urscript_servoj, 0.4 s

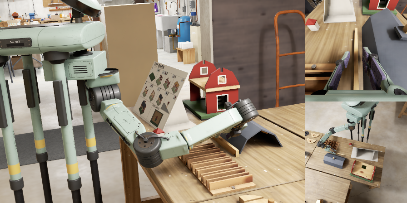R joints 59 68 -71 89 -59 99 -75, 693 13 53, -29 75 -60, 93 36 0, 36. Torso joints 612. Base. Camera 608 -1505 614, -12 96 -26, 99 11 -7
servoj([1.0283, 1.1922, -1.2373, 1.5472, -1.0335, 1.7310, -1.3165])
rq_move(179)
set_torso([0.612])
set_base([0.000, 0.000, 0.0000])

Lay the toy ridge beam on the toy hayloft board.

servoj([1.0351, 1.1575, -1.2655, 1.5689, -1.0660, 1.7062, -1.3249])
